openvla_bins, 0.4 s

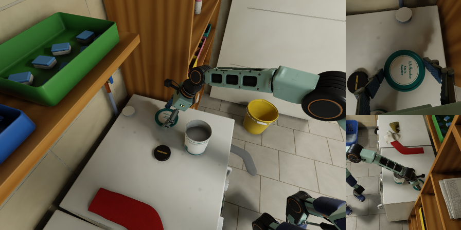R -30 5 843, -46 51 72, 11 -78 62, 109. Camera 712, 1 -63 -78

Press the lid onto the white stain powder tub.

152 101 74 128 114 126 165
